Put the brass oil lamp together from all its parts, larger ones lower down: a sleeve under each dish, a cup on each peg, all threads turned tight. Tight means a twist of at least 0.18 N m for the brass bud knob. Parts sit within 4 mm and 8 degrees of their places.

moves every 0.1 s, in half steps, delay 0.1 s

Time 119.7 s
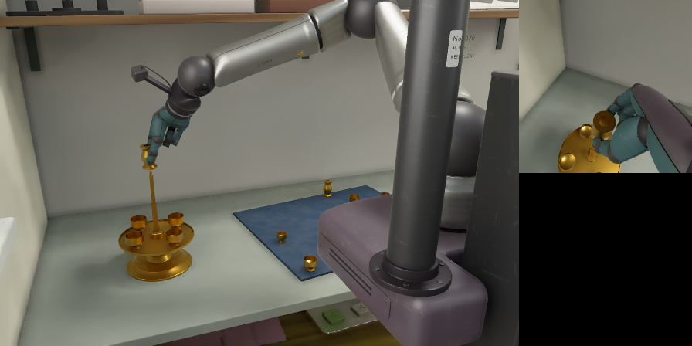C520 R436576487460591488472500596015t514526624i515567625m507545563r490543556l478542551e550502474

R503578499
R503582499e480548520
R504580500
R503568497
R503548497
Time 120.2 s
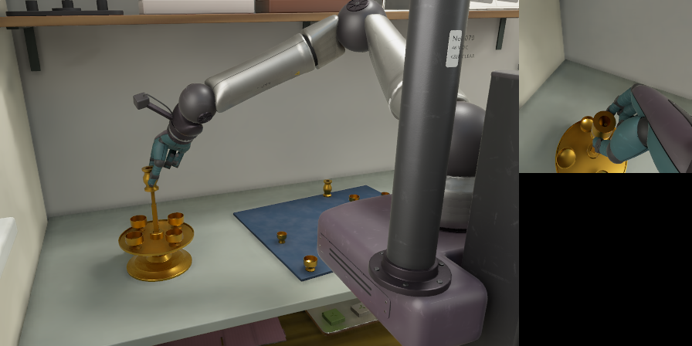C520 R435591487460591488472500596015t514526624i515567625m507545563r490543556l478542551e547509477

hold
hold
hold
hold
hold
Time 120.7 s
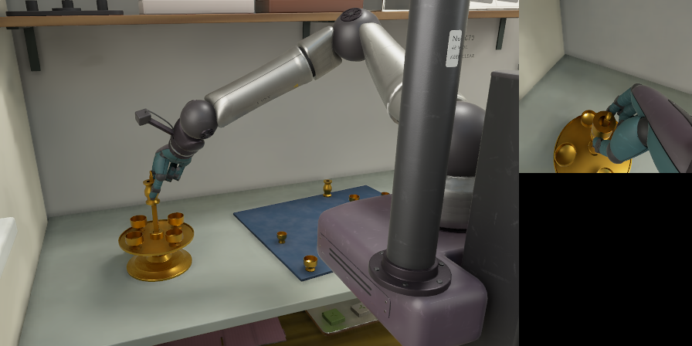C520 R435597486460591488472500596015t514526624i515567625m507545563r490543556l478542551e546513478

hold
R504496500
R506496501
hold
R506496501
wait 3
